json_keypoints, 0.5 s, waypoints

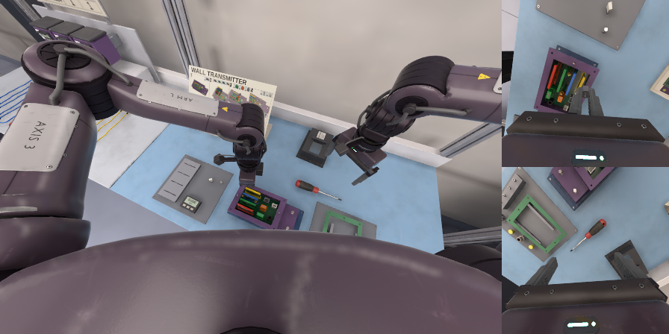R 385 -289 233, 0 0 -100, 87 50 0, 110. L 379 6 139, 0 0 -100, 100 -9 0, 11. Base. Head 0 60. Camera 122 -2 693, 49 0 -87, 0 -100 0
{"right": {"points": [385.3, -289.2, 353.1, 328.6, -321.7, 233.3, 441.4, -257.1, 232.9]}, "left": {"points": [379.2, 5.7, 258.9, 394.6, 4.8, 138.9, 364.0, 7.6, 138.9]}, "base": [0.0, 0.0, 0.000], "head": [0.001, 1.051]}

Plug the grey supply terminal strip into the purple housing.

{"right": {"points": [385.0, -289.4, 353.2, 328.4, -322.0, 233.3, 441.2, -257.4, 233.0]}, "left": {"points": [336.0, -64.3, 240.2, 345.3, -68.8, 120.3, 327.0, -60.7, 120.2]}, "base": [-0.3, -0.1, 0.000]}
